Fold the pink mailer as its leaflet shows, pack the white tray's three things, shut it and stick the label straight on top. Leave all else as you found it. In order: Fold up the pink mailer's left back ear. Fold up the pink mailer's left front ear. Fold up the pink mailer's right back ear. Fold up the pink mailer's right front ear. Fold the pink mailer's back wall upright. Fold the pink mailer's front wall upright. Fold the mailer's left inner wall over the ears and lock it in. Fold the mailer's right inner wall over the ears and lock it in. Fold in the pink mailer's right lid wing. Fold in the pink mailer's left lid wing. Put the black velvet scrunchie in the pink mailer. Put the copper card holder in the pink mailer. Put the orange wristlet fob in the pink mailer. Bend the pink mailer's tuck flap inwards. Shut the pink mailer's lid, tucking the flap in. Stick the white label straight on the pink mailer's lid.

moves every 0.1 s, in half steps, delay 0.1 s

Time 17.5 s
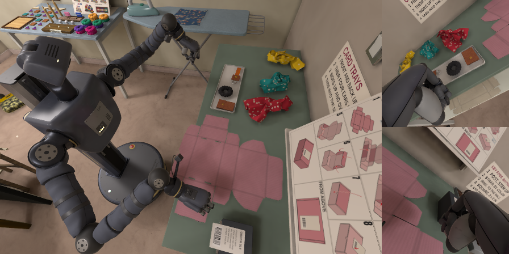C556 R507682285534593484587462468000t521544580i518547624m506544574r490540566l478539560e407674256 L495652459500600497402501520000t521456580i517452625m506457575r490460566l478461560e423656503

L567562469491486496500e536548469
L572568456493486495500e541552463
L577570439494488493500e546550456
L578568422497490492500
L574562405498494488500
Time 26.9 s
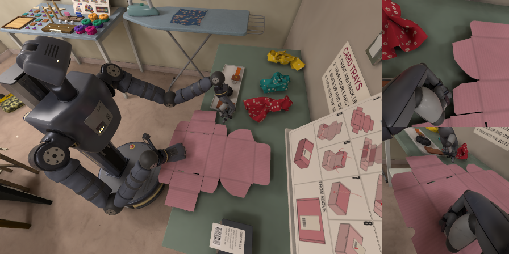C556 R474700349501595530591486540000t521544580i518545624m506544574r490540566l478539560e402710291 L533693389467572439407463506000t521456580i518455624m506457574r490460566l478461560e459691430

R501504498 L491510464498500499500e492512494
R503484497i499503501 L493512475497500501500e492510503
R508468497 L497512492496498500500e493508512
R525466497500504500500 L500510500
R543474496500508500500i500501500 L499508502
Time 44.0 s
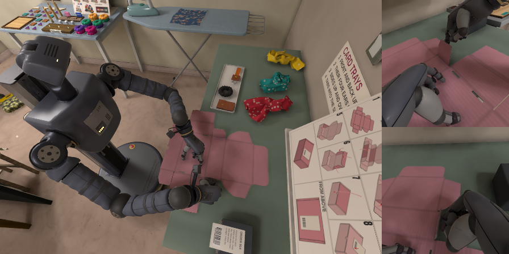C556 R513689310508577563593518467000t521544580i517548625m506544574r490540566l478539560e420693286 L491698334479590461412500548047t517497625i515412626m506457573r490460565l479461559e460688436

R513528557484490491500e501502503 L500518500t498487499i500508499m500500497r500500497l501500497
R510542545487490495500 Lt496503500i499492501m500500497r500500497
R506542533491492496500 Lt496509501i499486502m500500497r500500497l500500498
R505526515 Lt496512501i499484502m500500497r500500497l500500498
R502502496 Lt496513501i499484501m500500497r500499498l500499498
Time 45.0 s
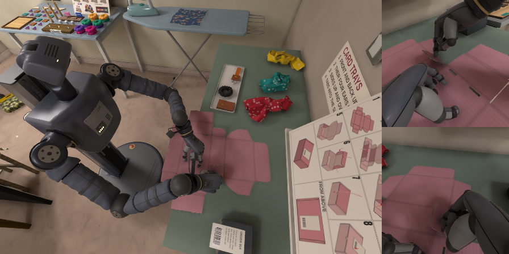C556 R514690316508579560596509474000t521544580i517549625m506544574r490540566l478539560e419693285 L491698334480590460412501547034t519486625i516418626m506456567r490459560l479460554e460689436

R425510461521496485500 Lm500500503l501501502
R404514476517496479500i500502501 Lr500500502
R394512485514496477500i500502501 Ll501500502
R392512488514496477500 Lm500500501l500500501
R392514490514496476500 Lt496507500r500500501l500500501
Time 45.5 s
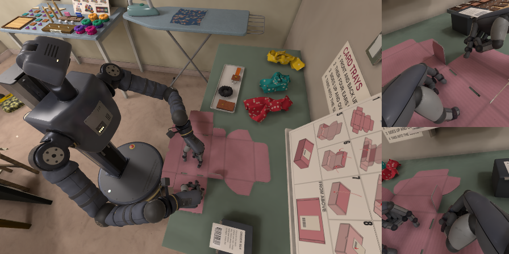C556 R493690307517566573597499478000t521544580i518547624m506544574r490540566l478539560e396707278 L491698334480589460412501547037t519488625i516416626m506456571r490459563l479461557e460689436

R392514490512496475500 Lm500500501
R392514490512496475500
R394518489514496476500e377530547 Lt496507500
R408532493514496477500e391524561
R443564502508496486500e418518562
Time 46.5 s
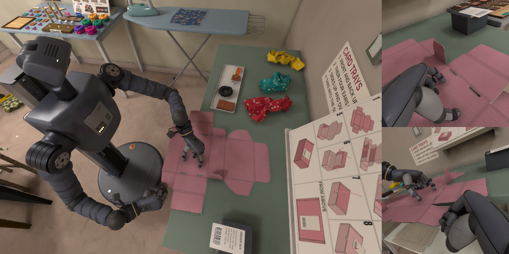C556 R457703310531546583594473480000t521544580i518548625m506544574r490540566l478539560e350722296 L491698334479590461412500547041t519490625i516413625m506456573r490459564l479461558e460688436

R521436532484496513500e572488452 L497516501
R528448548476494516500e587484456
R531466562472494516500e594482467
R529486566471498512500
R524512562475500507500
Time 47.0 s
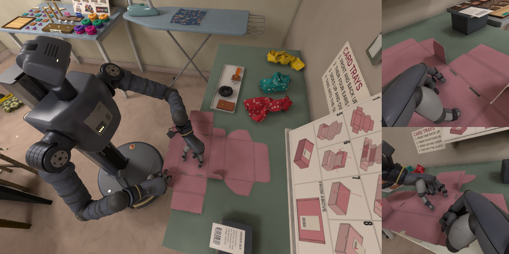C556 R462690322521564574598483487000t521544580i517548625m506544574r490540566l478539560e370718285 L491698334479589461412500547041t519491625i516413625m506456573r490459564l479461558e460688436

R518530555481502503500
R515542543487502501500
R509542530491500501500
R505526513496500500500
R501500498
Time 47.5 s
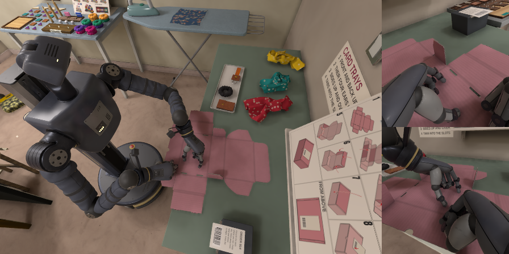C556 R467697335519576562598484489000t521544580i517548625m506544574r490540566l478539560e377719289 L491698334479589461412500547041t519490625i516413625m506456573r490459564l479461558e460688436

R495472481506500500500i500501500
R491454464513498499500
R484458448516498498500
R486472440519498497500
R501486435522500498500i500502501
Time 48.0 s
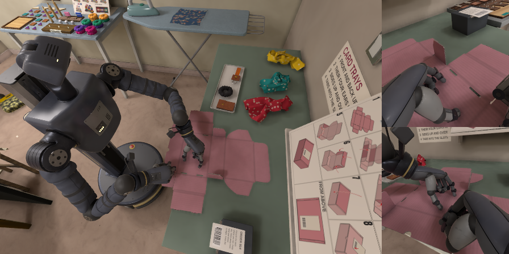C556 R465690328519571567598484489000t521544580i518546624m506544574r490540566l478539560e376717284 L491698334479589460412500547041t519491625i516413625m506456573r490459564l479461558e460688436

R525496434520504504500
R555494440514504514500e549482481
R578490446508504523500
R588488448505504524500
R589488446504504523500
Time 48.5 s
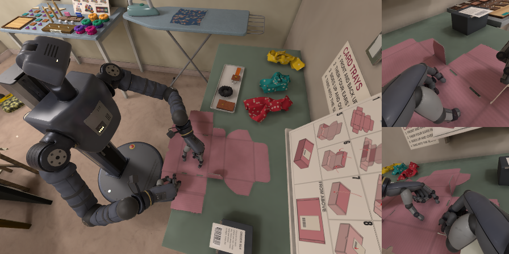C556 R474687312515562577599495485000t521544580i518548625m506544574r490540566l478539560e383713279 L491698334479589461412500547041t519491625i516413625m506456573r490459564l479461558e460688436

R588486448504504523500
R577488456504504521500
R542494476502502512500
R514500493
hold
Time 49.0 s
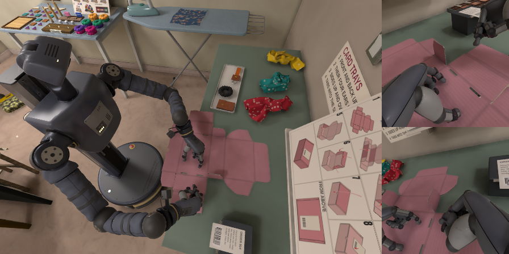C556 R494683300505561579597514483000t521544580i518548625m506544574r490540566l478539560e403699273 L491698334479589460412500547041t519491625i516413625m506456573r490459564l479461558e460688436

R500502500
hold
hold
Rt500500504i499505501
Rt498496522i497521504
Rt496476541i497541503
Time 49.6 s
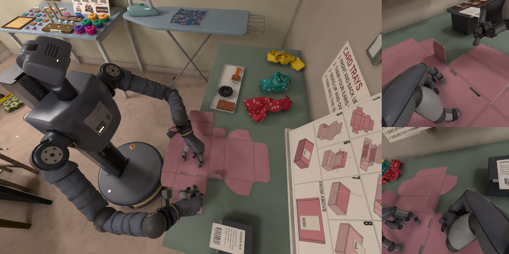C556 R494684300506561579597514482000t521544581i517548625m506544574r490540566l478539560e403699273 L491698334479589460412500547041t519491625i516413625m506456573r490459564l479461558e460688436

Rt494452538i498550499l501500500
Rt496449519i500539495
Rt498467502
Rt499486497
Rt500495499
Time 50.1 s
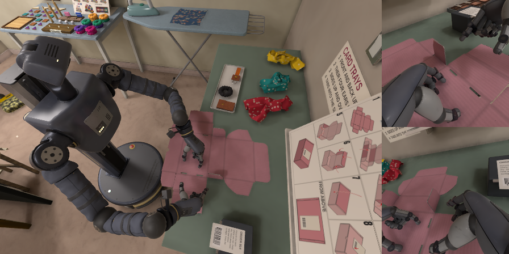C556 R494684300506561579597514482065t515493624i515601625m506544574r490540566l478539560e403699273 L491698334479589460412500547041t519491625i516413625m506456573r490459564l479461558e460688436

hold
hold
hold
hold
Rt517511503i501506498m500500505r500500501
Rt546537497i505523489m498511532r500498514l500500504
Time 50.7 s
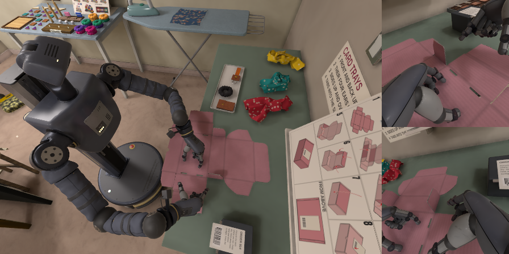C556 R494684300506561579597514482071t515488623i515603625m506544574r490540566l478539560e403699273 L491698334479589460412500547041t519491625i516413625m506456573r490459564l479461558e460688436

Rt558567480i508532481m497554551r496524546l496509529
Rt538585460i510533474m498597528r493575548l487544543
Rt498580455m500596493r493604512l479572526
Rt481551469i504509490r496579484l484569498
Rt479524486i501503497m501511492r500525487l494533489
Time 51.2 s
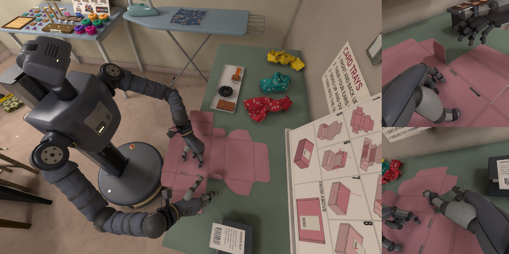C556 R494684300506561579597514482042t578580588i525639602m503634618r483609620l464579605e403699273 L491698334479589460412500547041t519491625i516413625m506456573r490459564l479461558e460688436

Rt492503500i497492508m500491506r500502498l500509494
Rt496488509i491462524m499458519r501474515l501496503
Rt490472514i491429527m500415501r504432511l506465511
Rt479460509i496421514m502410465r506409476l515431492
Rt468455496i499450501m503443450r506433450l517435465
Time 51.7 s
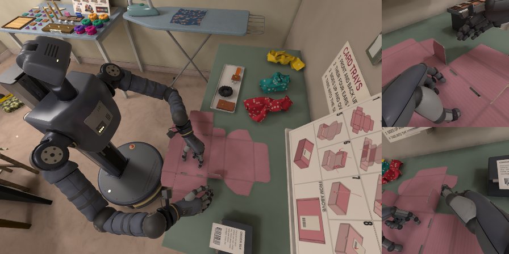C556 R494684300506561579597514482000t554590585i518603625m503601625r484607619l461603600e403699273 L491698334479589460412500547041t519491625i516413625m506456573r490459564l479461558e460688436

Rt475469493r503473456l505463460
Rt486484495i500495499
Rt494496498i500498500m500499497r500499493l503500494
R503500499497500501500t498498499i500497499r500500496l501501496
R509498495487500501500t498498499i500497499l501501496
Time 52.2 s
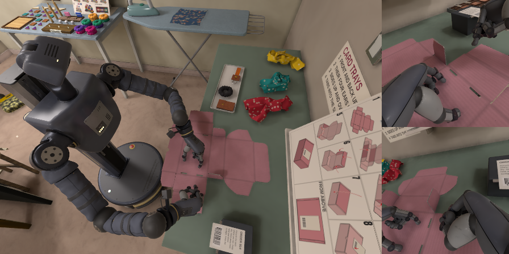C556 R494684300506561579597514482000t523546583i517551626m506544575r490540569l477538563e403699273 L491698334479589460412500547041t519491625i516413625m506456573r490459564l479461558e460688436

R516496493472502499500
R518494492466502499500t499500498
R518492494466500499500
R518494492466500499500
R518496492466502499500
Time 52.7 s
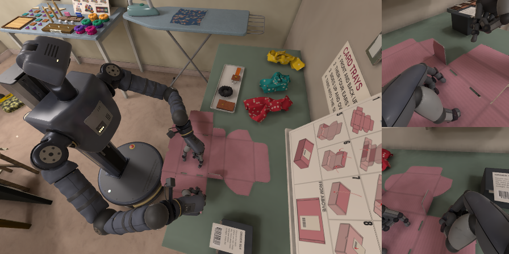C556 R497683298507578562597508479000t522544581i517547624m506543575r490540566l478539560e407693271 L491698334479589460412500547041t519491625i516413625m506456573r490459564l479461558e460688436

R518496494465502501500t499500500
R518494494465502501500
R518494494466500499500
R518496494466500499500
R518498494466502499500
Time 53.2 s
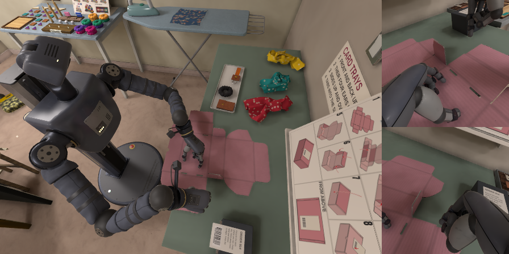C556 R502682296508594533597500477000t521544580i517547624m506543575r490540566l478539560e413686269 L491698334479589460412500547041t519491625i516413625m506456573r490459564l479461558e460688436

R518498494466502499500
R518502494466500499500
R518514494468500500500
R515546495475500498500
R510574497486500498500
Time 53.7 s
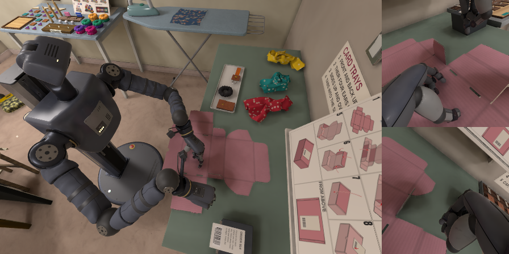C556 R506683293509600501597492477000t521544580i517547624m506543575r490540566l478539560e417681270 L491698334479589460412500547041t519491625i516413625m506456573r490459564l479461558e460688436

R503570499494500500500 L497514501
R501550498 L497510501
R502534501 L497506501
R500526500500502500500 L497504501
R487514501500504500500 L499504502502502501500
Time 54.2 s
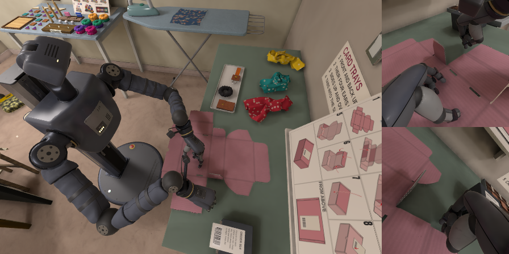C556 R507698292509599494597490478000t521544580i517547624m506543575r490540566l478539560e413687270 L491698334479590461412500547042t519492625i516413625m506456573r490459564l479461558e460688436

R474510500499506502500 L499504502500506500500
R469510496499512502500i500501500 L500504500500514500500
R470506494501516503500 L502504501500518500500
R483484493501512503500 L502506501501512498500t497503499i500498500m500500501r500500502l500500502
R498456495i500501500 L502510501
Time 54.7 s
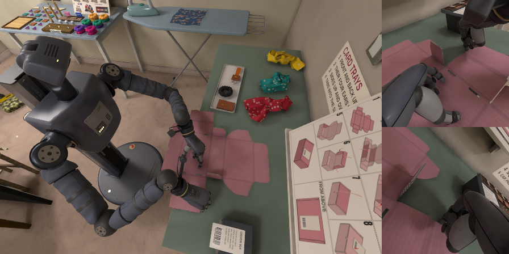C556 R502698292510599493595489469000t521544580i517547624m506543575r490540566l478539560e410689269 L491698334476589463416500555047t517496625i515411625m506456573r490459564l479461558e461688437

R505438498i500501500 L499514502t496501499
R506442500i500501500 L499516502i499498500
R504466500i500501500 Lt495501500i499498500
Ri500501500 Lt494501500
Ri499503501
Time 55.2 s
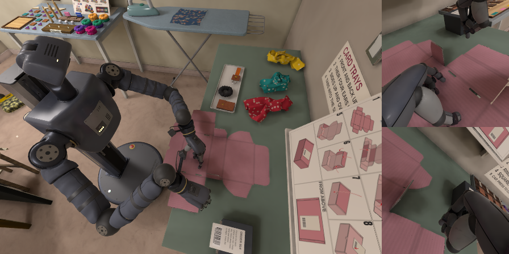C556 R502686291509599493594489467000t521543580i518545623m506543575r490540566l478539560e415684270 L491698334476590463417501556049t518497624i516410625m506456574r490459566l478461560e461688437

R503502499 Lt493501500i499497500
R498502499503500499500i499504501
R480506502514496493500i500502501 Lt492501500
R459510505526492489500
R448510505531490487500 Lt491501500
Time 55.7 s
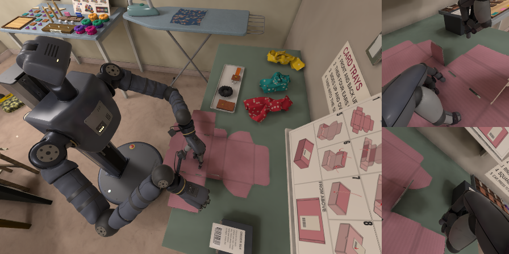C556 R500686291511599498594489468000t521544580i518546624m506543575r490540566l478539560e412686268 L491698334475589463417501556049t518497624i515410626m506456574r490459566l478461560e461688437

R446510506534488486500 Lt491501500
R448512507534488486500 Lt490500499
R448512507534490486500
R448512507534490486500
R449514507533490488500 Lt489500499
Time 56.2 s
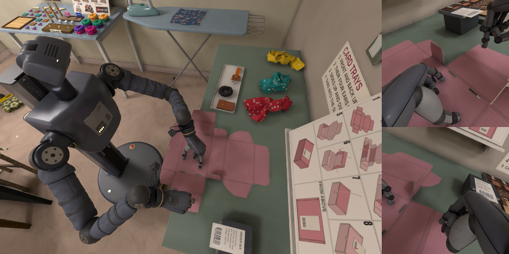C556 R485688294523593530595485474000t521544580i518548625m506543575r490540566l478539560e391697263 L491698334475589463417500556049t517497624i515409626m506456574r490459566l478461560e461687437

R449514507533490488500
R449514507534488486500 Li499499499
R449514507534488486500 Lt489500499
R449514507534490486500 Li500500499
R451514508534490486500
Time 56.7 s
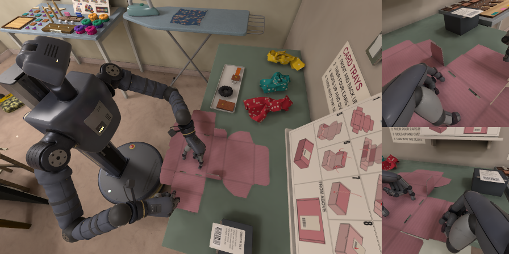C556 R471691297530575560595479478000t521544580i518548625m506543575r490540566l478539560e368706266 L491698334475589463417500556050t516497624i514408625m506456574r490459566l478461560e461687436

R451516510531490487500
R451526510531490487500 Li500501501
R454540511531490487500
R474568511521492491500
R496588516
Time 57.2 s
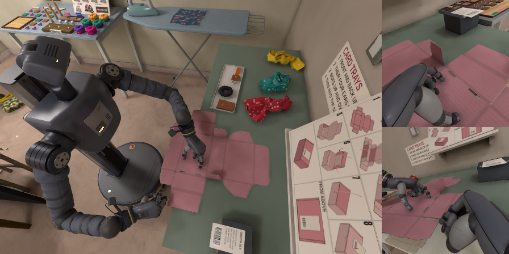C556 R457696301532549581594473479000t521544580i518548625m506543575r490540566l478539560e347714278 L491698334475589463417500556050t516497624i514408625m506456574r490459566l478461560e461687436

R511570537 Lt490500500
R517532553 Li501502501
R518488546497500503500
R513456531496500505500 Lt491500499
R510436517495500507500e530494474
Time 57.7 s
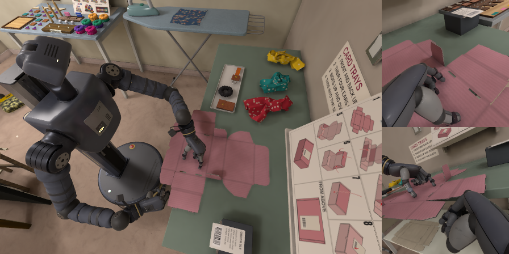C556 R458708311531546583594473480000t521544580i518548625m506543575r490540566l478539560e346718287 L491698334475589463417500556049t516497625i515409626m506456574r490459566l478461560e461687436

R510428513492500510500e542490465 Li500501499
R517432527484496513500i499501500
R525444545479494515500
R530462558474496515500 Lt492500500
R531482567471496514500i499500500
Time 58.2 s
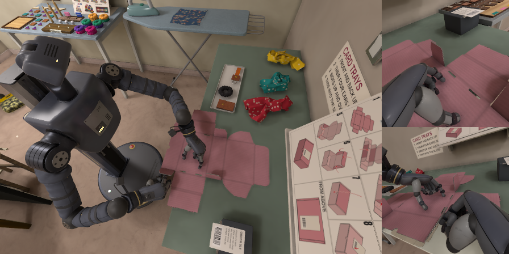C556 R462691318524558578597480485000t521544580i518546624m506543575r490540566l478539560e361714276 L491698334475590463417500556049t516498624i515410625m506456574r490459566l478461560e461687436

R527506565475498509500i500501500 Lt493499499
R521528558481502503500
R516542545486502503500i500501501 Lt493499499i500499500
R510544532488502502500i499503502
R506530518
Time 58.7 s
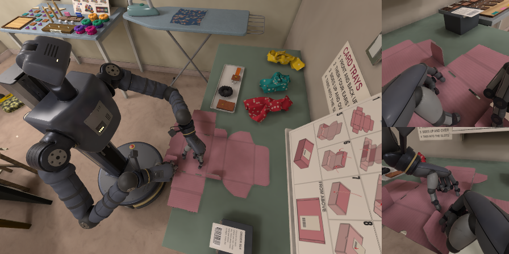C556 R468694333519575563598485489000t521544580i518546623m506543575r490540566l478539560e378713278 L491698334475590463417500556049t516498624i515410625m506456574r490459566l478461560e461687436

R501510503 Lt494499500
R497484486504498500500i499504501
R494460467511498500500 Li499500501
R486456449516498498500i499504501
R485468442519498497500e462492476 Lt495499500
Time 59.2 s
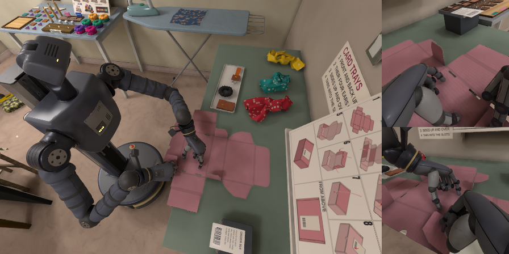C556 R467693332519574564598485489000t521544580i517546624m506543575r490540566l478539560e378713277 L491698334475590463417500556049t516497624i516410625m506456574r490459566l478461560e461687437

R498484436522500498500i500502501e465496486 Lt496499501i499499500
R518494434523502503500
R549496438514504512500i500501500 Li499499499
R577490443507504520500
R588488448505504524500
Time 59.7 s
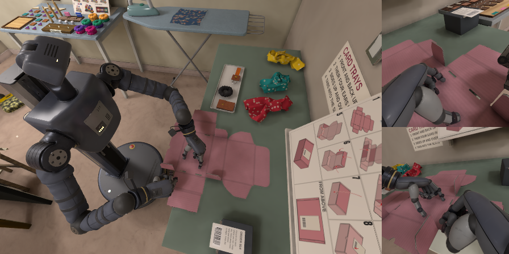C556 R470688316518562576598489486000t521544580i517548625m506543575r490540566l478539559e374710271 L491698334475590463417500556049t516497625i515410626m506456574r490459566l478461560e461687437

R588488448505504524500 Lt496499500
R587486447505504524500 Lt496499499
R581488451504504523500
R551494471503502514500
R517500490500502504500 Lt497499500
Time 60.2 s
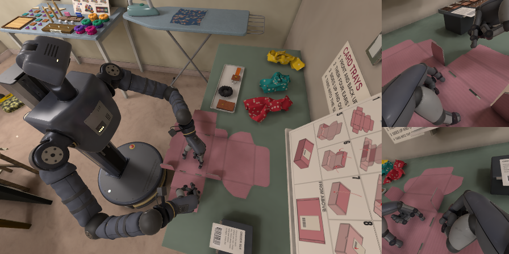C556 R493684302506561579598512483000t521544580i517548624m506543575r490540566l478539559e399696267 L491698334475590463417500556050t516498624i515409625m506456574r490459566l478461560e461687437

hold
hold
R503502499
hold
Rt500501502i499503501
Rt499499517i498517504
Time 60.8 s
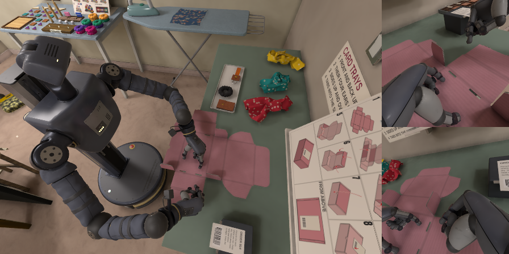C556 R495683301505561579597514482000t521544580i517548624m506543575r490540566l478539560e401695267 L491698335475590463417500556050t516498624i515409625m506456574r490459566l478461560e461687437

Rt497481538i497537504
Rt496458540i499548499 Lt497498500
Rt496448524i500539495l501500500 Li500501500
hold
Rt499482498i500511497
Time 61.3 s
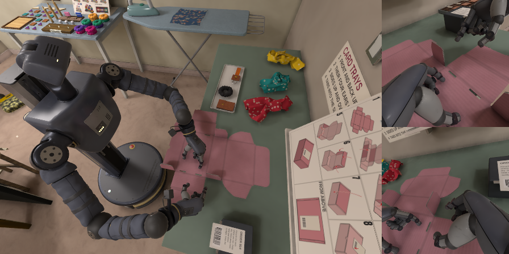C556 R495683301506561579597514482048t516507625i515595627m506543575r490540566l478539559e401695267 L491698335475590463417500556050t516497624i515409625m506456574r490459566l478461560e461687437

Rt499493498 Li500501501
hold
hold
R525512508502502501500t500502501i500498501 Lt497497501
R550524516504504502500t500505501i500496501
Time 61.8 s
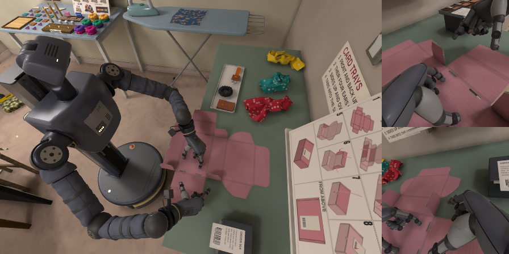C556 R495683301506561579597514482072t515488623i515606624m506543575r490540566l479539560e401695268 L491698335476590463417501556050t517497624i515410626m506456574r490459566l478461560e461687437

R559528520506504502500t500510503i500495502m500500499r500500499
R557526519506506502500t500524503i500482504m500500497r500500497l500500498
R556526521506506502500t500503501i500495501m500500499r500500499l501500500 Li500500499
R554526520506506500500t500507501i500487502m500500499r500500499l500500499 Lt497497500
R541520527506498500500t500491498i500507498m500500502r500500502l500500501
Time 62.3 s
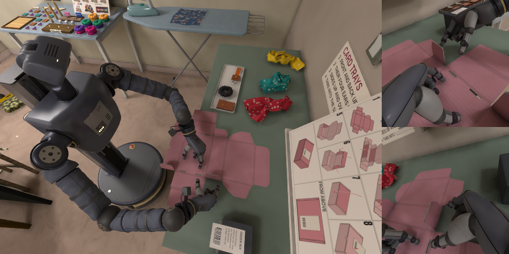C556 R509690306508557582596517479047t515505627i515592628m506543573r490540564l479539558e410694275 L491698335475590463417500556049t517497625i515409626m506456574r490459566l478461560e461687437

R525516534506490500500t500496498i500508498l500500501 Li499501500
R508508533507488499500i500511497
R492504529509490499500t500500499i500506498
R483496519516496498500i500505498 Lt496497500
R479486509523502496500t500503500
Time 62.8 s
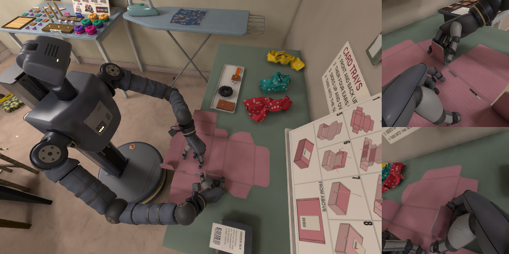C556 R514693315502551586598518487055t515498625i515593627m506543575r490540566l479539560e415694281 L491698335475590463417500556050t517497625i515409625m506456574r490459566l478461560e461687437

R477478508528506496500t500518501i500487502m500500498r500500498l500500498
R477476508531508498500t502536498i502467501m500500497r500500497l501500497 Lt497495500
R472474510533510498500t503545493i503454497m500500497r500500497 Li498498500
R467472512532510500500t503531494i502465497m500500497r500500497l501501497 Lt497493500
R461472516529508503500t508524494i501477495m500500497r500500497 Lt497493500i497493500
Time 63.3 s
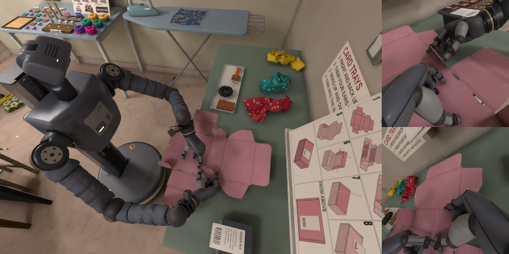C556 R509687317509528596597518485033t510515625i516582629m506543572r490540564l479539557e408703283 L491698334475590463417501556049t516500624i516415626m506456574r490459566l478461560e461688437

R458470517527508507500t514516497i499490497m500500497r500500497l500500498 Lt498495500i497489499
R456472519523508512500t519505500i498501498m500500497r500500497l500500498 Li497486499
R456488517517508516500t502510500i499488496m500500497l500500498 Lt497495500i498493498
R457498515516508519500t497488502i499501499m500500506r500500505l500499504 L500516500502500501500i499495499
R460508514513508521500t496481501i499508498m500500506l500499505
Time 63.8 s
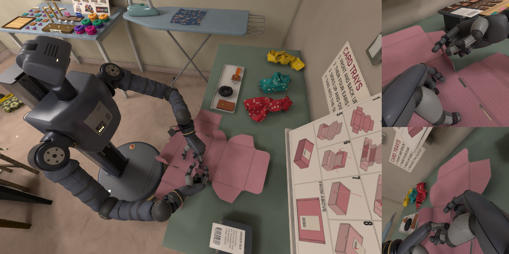C556 R498679321517508598594529482018t519528624i516577627m506544567r490540559l479540554e398710286 L491698335475590463417500556050t517498624i515410625m506456574r490459566l478461560e461687437

R477516510507506516500t498470500i498526498m500500506
R512504496497498497500t499479500i496524497 L503502499500500500500t497495501
Ri496517497r500500501l500500501
Ri495507499
Ri496500500
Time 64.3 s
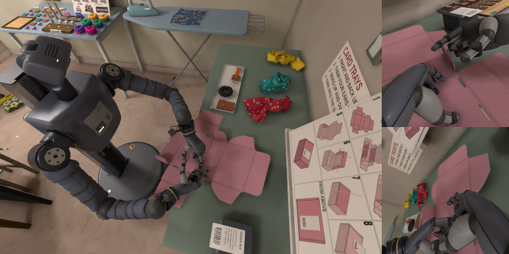C556 R495678322519505598593532480058t515501625i516603623m506543574r490540565l479539559e395712286 L491698334474589463418499557049t516496624i514408625m506456574r490459566l478461560e461687437

Ri496495501 Lt499497500i500497500
R500504500501500503500i497492502 Lt499498500
R486516507504506510500i498491502 Li500499500
R469530518509512521500i499491502 Lt500499500i500499500
R472530516507510520500i498491502 Lt500501500i499498500
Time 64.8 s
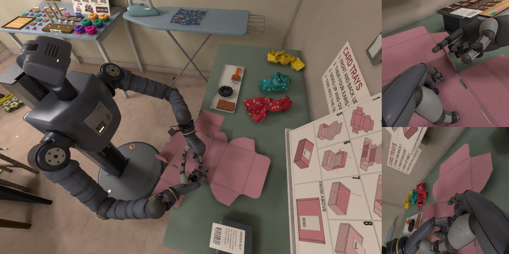C556 R494678322521504598591535479058t515500625i515602624m506543574r490540566l478539559e394712286 L491697334475589463418500557047t515494625i515409625m506456574r490459566l478461560e461687437

R489514506i499493501 Lt500502500
Ri499494501 Lt499501500
Li499500500
Rt500498500i499498501
R500502489496504500500i500499501 Lt499500500
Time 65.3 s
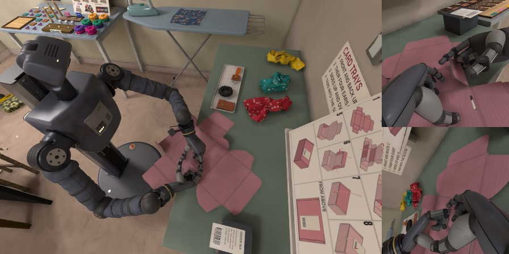C556 R491682324525503597587543476054t515500625i514593625m506543574r490540566l478539559e389715287 L491698334475589463417500557050t516497624i515409626m506456574r490459566l478461560e461687437

R501502477492506499500i500500501
R497506475484512496500i500501500 Lt498499500
R493512480479516494500t500499500i501503499 Li500500499
R491516485475520492500
R490516487473520491500
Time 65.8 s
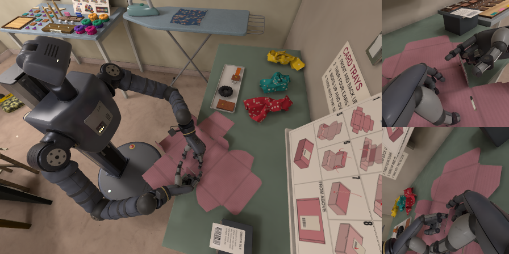C556 R490684319533513594586537465057t515497625i514594626m506543574r490540566l478539559e386715285 L491698334475589463417500556050t516497624i515409626m506456574r490459566l478461560e461687437

R490516487473520491500
R490516487473520491500i500501500 Li500501500
R488516487473520491500
R490516487474520489500 Lt497499499
R489518489473520491500 Li500502500
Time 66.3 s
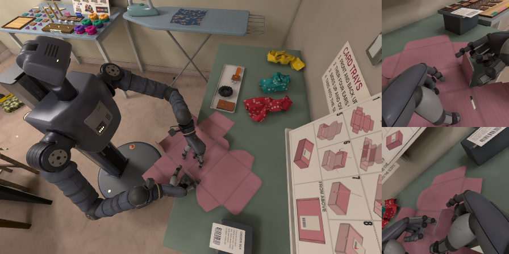C556 R488689315552531579579517441059t515497625i515597625m506543574r490540566l478539559e378718287 L491698334475589463417500556050t516497624i515409625m506456574r490459566l478461560e461687437

R489518489475518492500
R493510491483512493500 Lt497498500
R499504497
Li499501501
hold
